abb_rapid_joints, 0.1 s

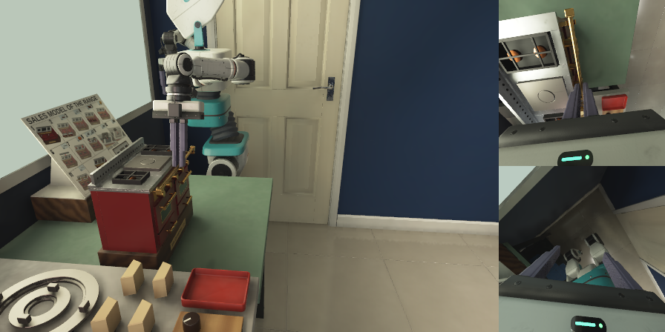R joints 122 39 -88 135 123 -88 141, 250 -120 300, 0 0 -100, -71 -71 0, 104. L joints 81 145 -78 84 -90 85 -149, -52 767 258, 1 25 -97, -100 -1 -1, 7. Torso joints 359. Base. Camera -342 1577 592, 11 -92 -38, -99 -11 -1
T_ROB_R: MoveAbsJ [122.2,38.9,-88.1,135.0,123.3,-87.9,140.9], vmax, fine, tool0;
T_ROB_R: g_MoveTo 104.3;
T_ROB_L: MoveAbsJ [80.9,144.7,-77.7,83.9,-90.1,85.0,-149.1], vmax, fine, tool0;
T_ROB_L: g_MoveTo 7.3;
Set_torso [359.0];
Set_base [0.0,0.0,0.0];

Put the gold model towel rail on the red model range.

T_ROB_R: MoveAbsJ [122.2,38.8,-88.1,134.9,123.3,-87.9,141.0], vmax, fine, tool0;
T_ROB_L: MoveAbsJ [81.1,144.4,-78.2,83.3,-90.0,84.9,-149.5], vmax, fine, tool0;
T_ROB_L: g_MoveTo 0.0;
Set_base [-0.2,0.0,0.0];
